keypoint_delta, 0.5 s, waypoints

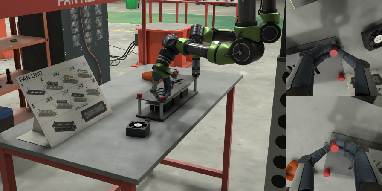R 274 535 1928, 1 100 0, -14 0 -99, 13, tips 0 -16 143, 12 13 144, -12 14 145. L 71 535 1546, 0 100 0, -74 0 -68, 13, tips 0 16 144, 12 -14 144, -12 -15 145. Base. Camera 647, 0 32 95, 100 1 0

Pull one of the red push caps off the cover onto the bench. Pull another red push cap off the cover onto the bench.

R500487499498499488501499512t500531482i500478490m500475488 L501487501510500510491500492t500470482i500520491m500523489 B500500500
